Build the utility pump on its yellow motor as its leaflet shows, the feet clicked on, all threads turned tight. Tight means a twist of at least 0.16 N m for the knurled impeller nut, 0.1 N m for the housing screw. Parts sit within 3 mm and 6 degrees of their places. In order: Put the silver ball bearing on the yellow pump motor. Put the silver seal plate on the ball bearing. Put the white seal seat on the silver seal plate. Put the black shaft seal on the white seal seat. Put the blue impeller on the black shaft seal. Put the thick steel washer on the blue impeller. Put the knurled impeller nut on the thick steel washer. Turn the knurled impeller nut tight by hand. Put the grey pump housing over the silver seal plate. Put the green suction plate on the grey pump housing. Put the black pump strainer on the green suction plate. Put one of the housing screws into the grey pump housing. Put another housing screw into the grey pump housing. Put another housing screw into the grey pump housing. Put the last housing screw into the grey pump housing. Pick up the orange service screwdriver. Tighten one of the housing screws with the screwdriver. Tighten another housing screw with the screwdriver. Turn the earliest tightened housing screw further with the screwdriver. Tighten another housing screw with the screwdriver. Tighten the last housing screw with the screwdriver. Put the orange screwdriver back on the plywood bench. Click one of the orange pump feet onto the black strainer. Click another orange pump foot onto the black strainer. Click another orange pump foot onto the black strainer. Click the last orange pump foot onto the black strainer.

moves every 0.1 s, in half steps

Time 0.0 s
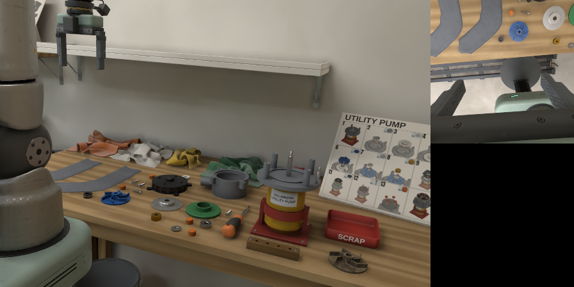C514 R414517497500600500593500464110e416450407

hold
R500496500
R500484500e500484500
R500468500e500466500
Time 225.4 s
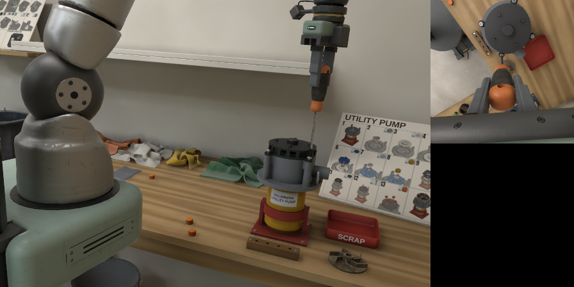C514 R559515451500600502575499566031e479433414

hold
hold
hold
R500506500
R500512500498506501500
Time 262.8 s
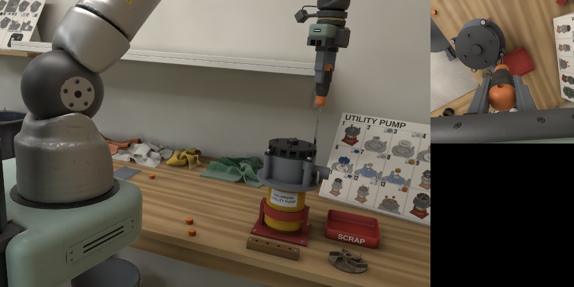C514 R567515474501600501571499570031e489443428

hold
hold
R498508501
R498514501500504500500
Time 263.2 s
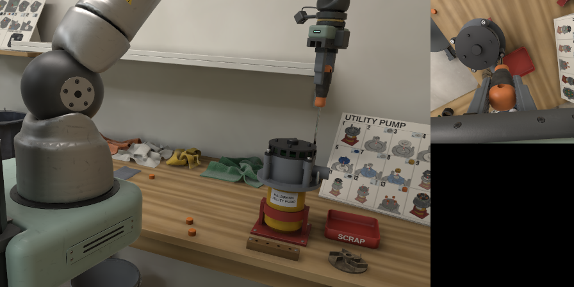C514 R567516474501600501571499570031e489443428

R501512502501526502500
R502504499501556502500
R501504502500586500500
R501504502498608501500
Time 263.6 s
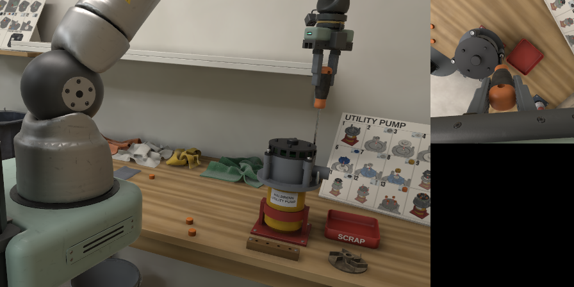C514 R567516474501600501596498528031e488443430

R501504502498616501500
R502504499498618501500
R502504499500620500500e489510531
R502504499500620500500
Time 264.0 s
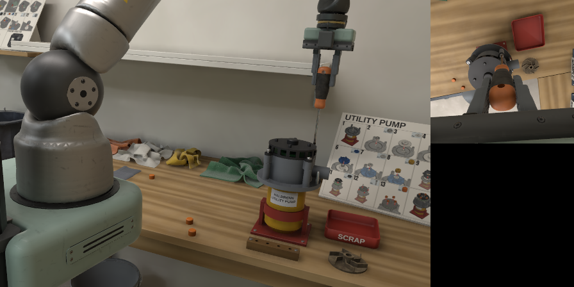C514 R568517474501600500583499444031e486445435

R502504499498618501500
R502504499498620501500
R502504499498620501500
R499504498498620501500
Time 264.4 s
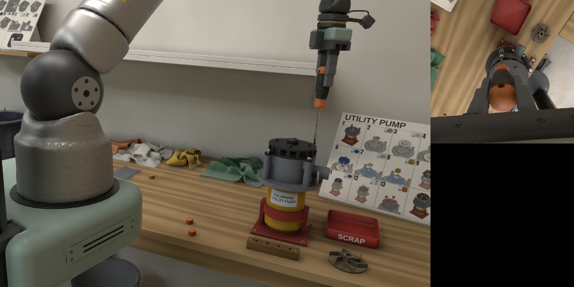C514 R568517474500600499508499400031e485448440

R499504498500618500500
R499504498500618500500e489516531
R499504498498620501500
R498504501498620501500
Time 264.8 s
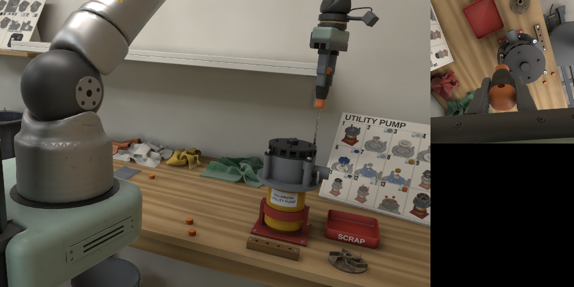C514 R568517473499600500427499431031e483450446

R497504499498620501500
R497504499498620501500
R498504501498618501500
R498504501498618501500e489522531
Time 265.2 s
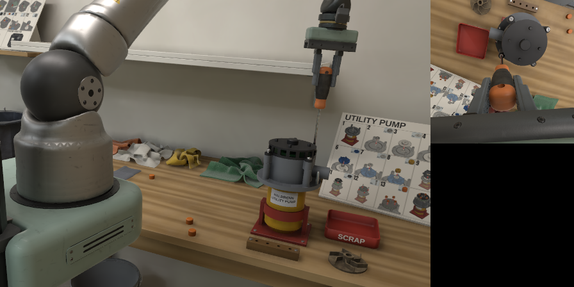C514 R568517473498600501401498513031e481453450

R498504501498618501500
R496502502498612501500
R498494501498570501500
R498484501498518501500
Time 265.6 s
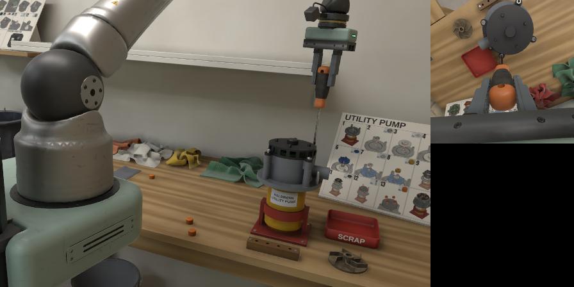C514 R567516473498600501428498570031e479457455

R500486500500454500500
R502494499502406499500
R504498498502386499500e507484478
R502498499500384500500
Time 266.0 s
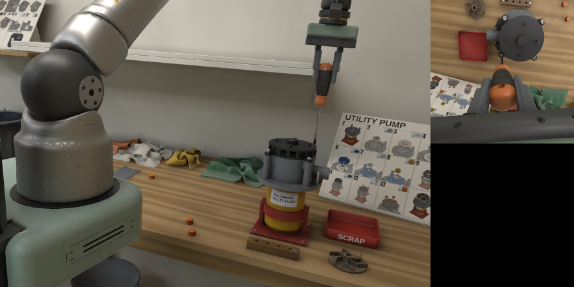C514 R568515473498600501400498508031e481454452

R501500502500382500500
R502500499502382499500
R502500499502382499500
R501500502500384500500
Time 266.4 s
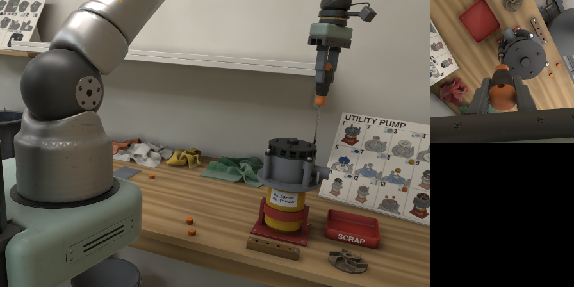C514 R568515473499600500431499428031e482450446

R501500502500384500500e507490483
R501500502500382500500
R501500502502382499500
R501500502502382499500
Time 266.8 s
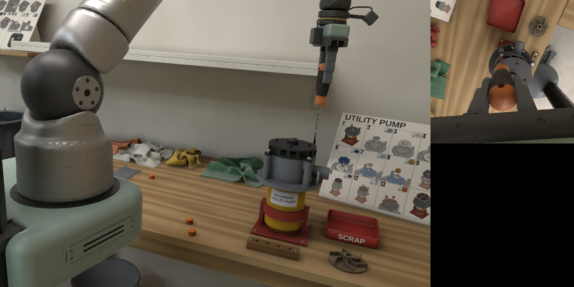C514 R568515474500600500513500401031e484448441

R498500501500382500500
R496500502500382500500
R499500503500384500500
R498498501502384499500e504492482
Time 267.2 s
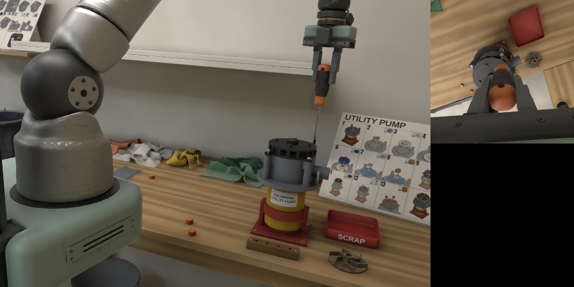C514 R568515474500600500585499448031e486445436

R498498501502382499500
R497500499499382498500
R500500500500382500500
R498500501500386500500
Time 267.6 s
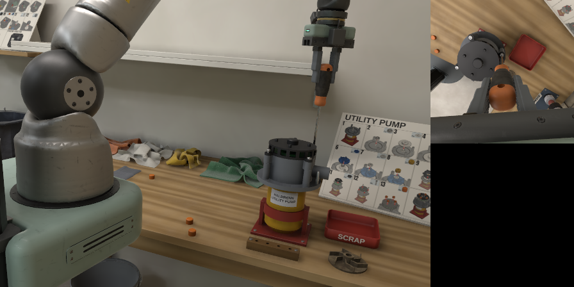C514 R567515474501600501594499534031e488444432

R497500499502404499500
R497500499502428499500
R499500498500462500500
R500500500500488500500
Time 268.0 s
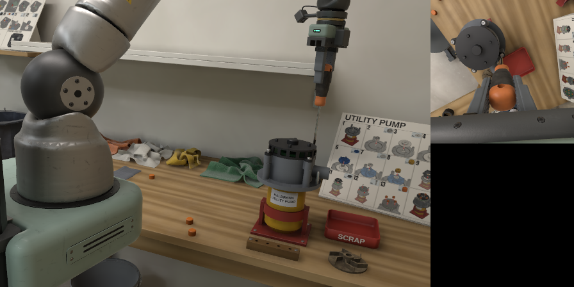C514 R567515474501600501571499571031e489443428

hold
R500500500500500500500
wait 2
R502502499
hold
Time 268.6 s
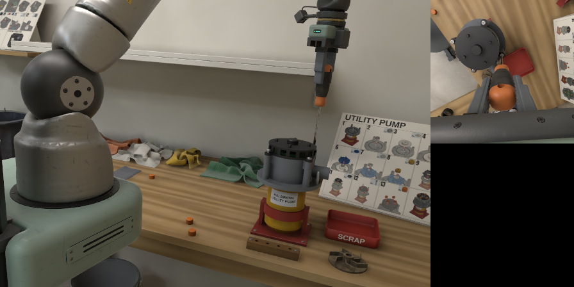C514 R567515474501600502571499571031e489443428

hold
hold
R499506503497500499500
R499512503497504499500
R500510500500528500500
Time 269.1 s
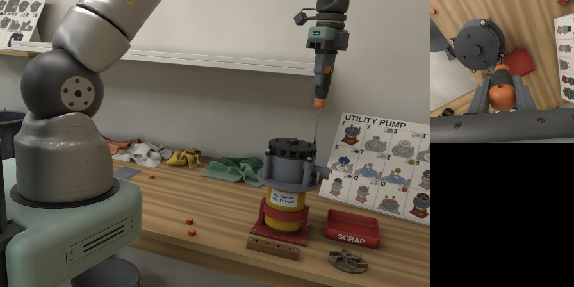C514 R567517474501600501571499570031e489443429

R501504497500556500500
R502504499498584501500
R501504502497606499500
R502504499497616499500e487510531
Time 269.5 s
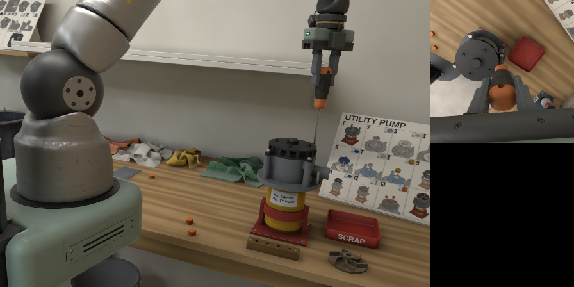C514 R567517474501600501596499529031e488444432

R502504499498620501500
R502504499498620501500
R501504497499620498500
R501504497497620499500
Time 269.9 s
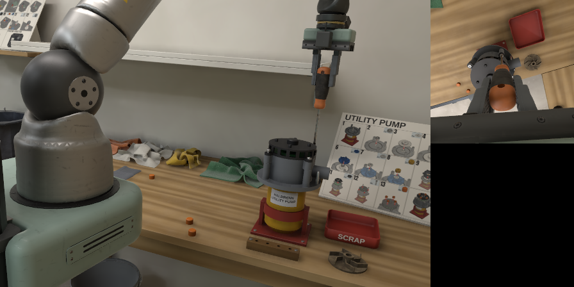C514 R568517474501600499576499435031e486446437

R502504499498618501500
R501504497498618501500
R501504497499620498500e489516531
R501504497497620499500
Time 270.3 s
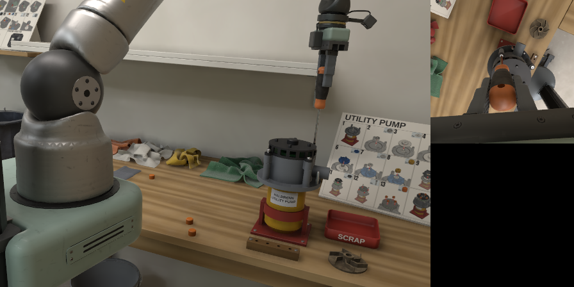C514 R568517474500600499496499400031e484448442

R499504498497618499500
R498504496499618498500
R498504496499620498500
R499504498497620499500e489520531
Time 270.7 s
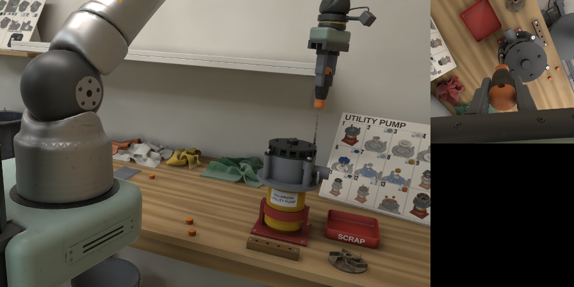C514 R568517473499600500420499440031e482451447

R499504498497618499500
R497504499497618499500
R499504498497620499500
R500504500497620499500
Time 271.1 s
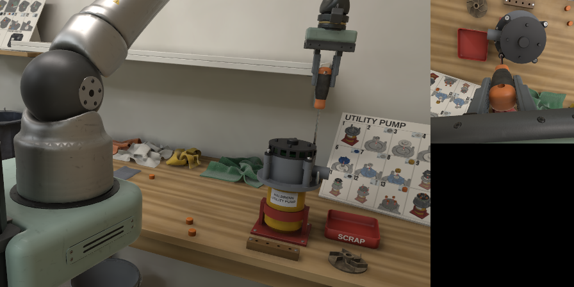C514 R567517473499600501403498525031e480455452

R498502501497610499500e488524529
R497494499499570498500
R499484498497518499500
R501484497498454501500
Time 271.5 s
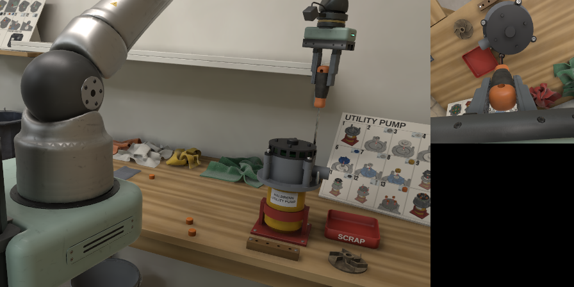C514 R567515473499600500428499569031e479457456

R504494498500406500500
R503500501500388500500
R500500500501384502500
R503500501501382502500e510486479
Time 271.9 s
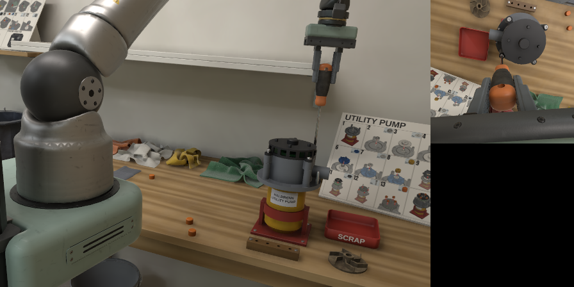C514 R568515473499600499400499498031e481453451

R502500499501382502500
R501500502500382500500
R503498501500382500500
R501500502500382500500
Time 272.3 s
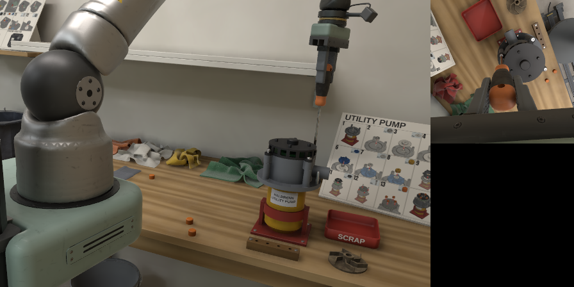C514 R568515473499600498439498420031e483450446

R501500502501382502500
R498500501499384503500e507490483
R499500503500384500500
R499502503500382500500
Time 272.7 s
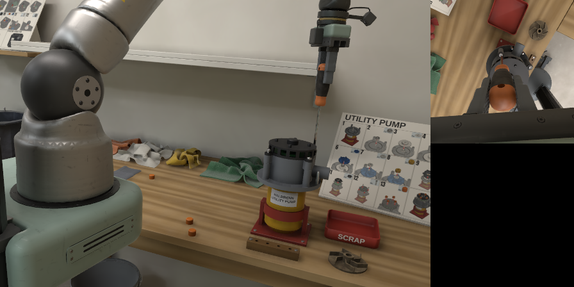C514 R568515474500600498523498403031e484447441

R500500500500382500500
R498498501500382500500
R496500502500382500500
R498500501501382502500
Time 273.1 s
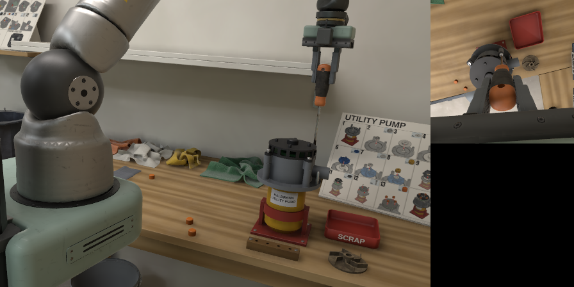C514 R568515474502600499591498458031e486445435

R500500500499382503500e510498484
R500500500500384500500
R498500501500386500500
R499498498500404500500
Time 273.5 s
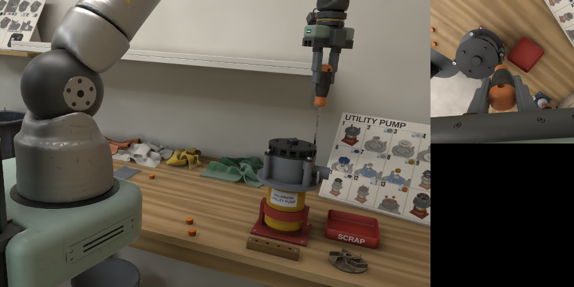C514 R567515474501600500590499543031e488444431

R497500499500430500500
R497500499500462500500
hold
R500500500500498500500
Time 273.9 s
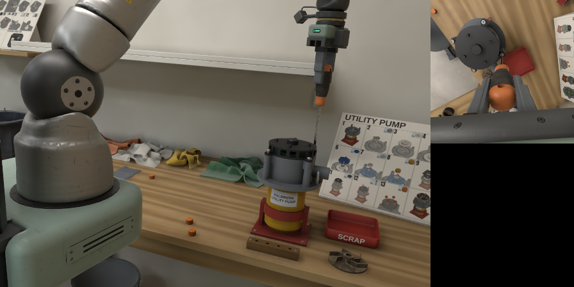C514 R567515474501600500571499570031e489443429

hold
R500500500
R500508500
R500514500501504502500
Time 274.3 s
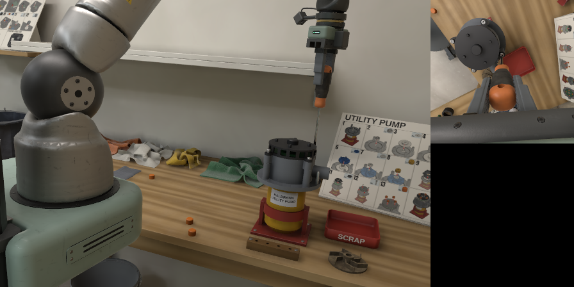C514 R567516474501600500571499570031e489443429

R500512500501526502500
R502508499500554500500
R500504500498584501500
R503504501498608501500
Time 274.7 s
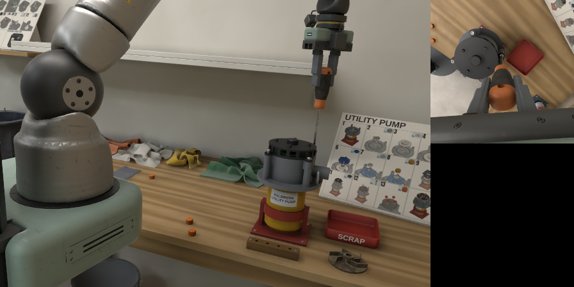C514 R567517474501600501596499529031e488443431

R503504501498618501500
R502504499498618501500e487510531
R502504499498618501500
R502504499498620501500
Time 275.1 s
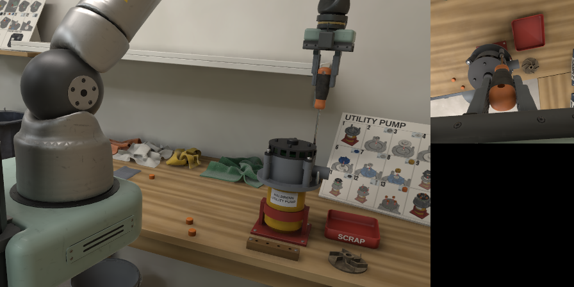C514 R568517474501600500583500444031e486445436

R501504497498620501500
R499504498498618501500
R499504498497618499500
R499504498498620501500
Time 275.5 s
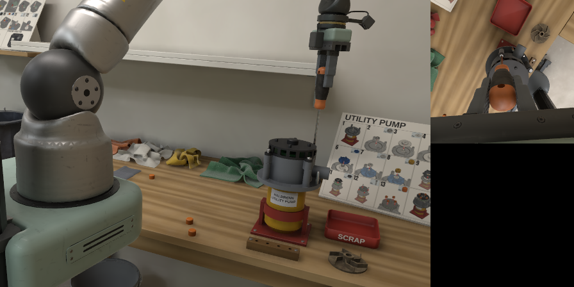C514 R568517474500600499508499400031e484447441

R501504497498620501500e490518530
R499504498498618501500
R497504499497618499500
R497504499498618501500
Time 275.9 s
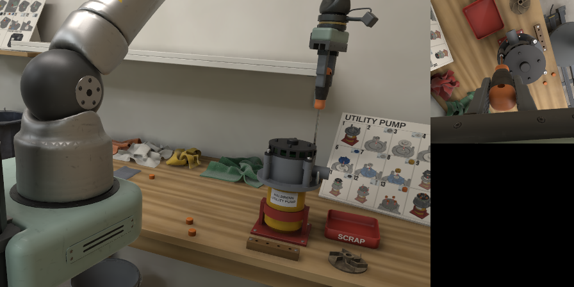C514 R568517473499600500427499431031e482450446

R499504498498620501500
R497504499498620501500e489522531
R497504499497620499500
R496504502497618499500
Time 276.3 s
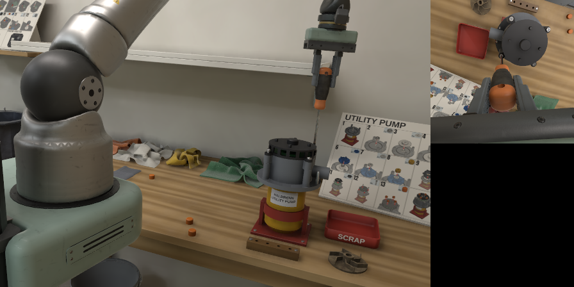C514 R567517473499600501401499514031e480454452

R498504501498618501500
R498502501498612501500
R498494501498570501500
R498484501497518499500
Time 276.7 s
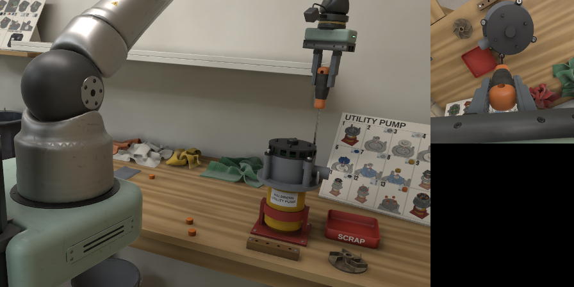C514 R567516473499600501428499570031e479457455

R499484498500458500500e502494495
R502494499500412500500
R504500500500394500500
R502500499500390500500
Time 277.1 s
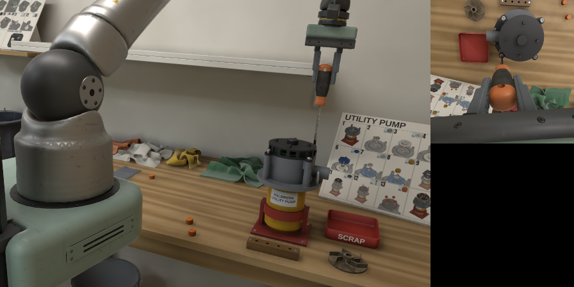C514 R568515473499600500401499513031e480455453

R502500499502390499500
R501500502503390501500
R503500501500390500500
R503498501500390500500e507490483
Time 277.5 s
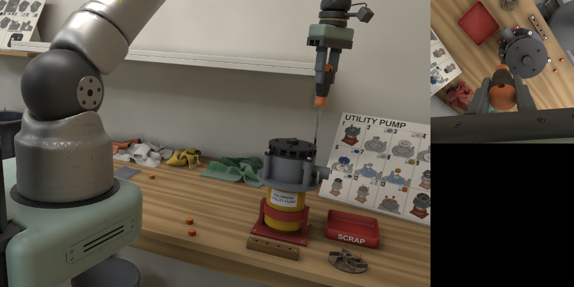C514 R568515473499600499424499435031e482451447

R499500503500390500500
R501500502500390500500
R500500500500390500500
R500500500500390500500
